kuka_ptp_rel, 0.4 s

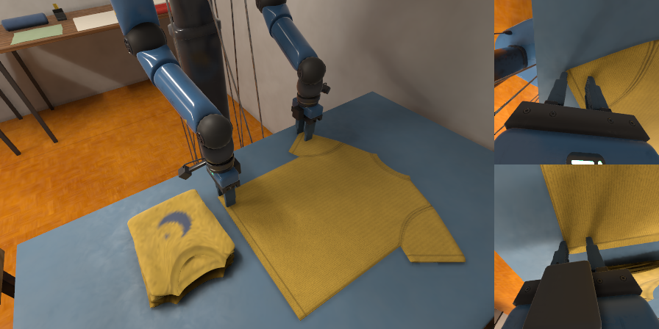R joints -7 -2 78 0 -76 -84, 401 -179 796, 0 0 -100, 100 1 0, 36. L joints -11 -17 92 0 -75 -78, 303 171 796, 0 0 -100, 100 0 0, 35. Torso joints 831. Base. Camera 834 -333 1362, -63 33 -70, 51 86 -5

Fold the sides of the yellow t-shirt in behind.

R: PTP_REL {A1 0.07, A2 0.40, A3 -0.86, A4 0.01, A5 0.42, A6 -0.07}
L: PTP_REL {A1 0.01, A2 0.29, A3 -0.75, A4 0.01, A5 0.42, A6 -0.01}
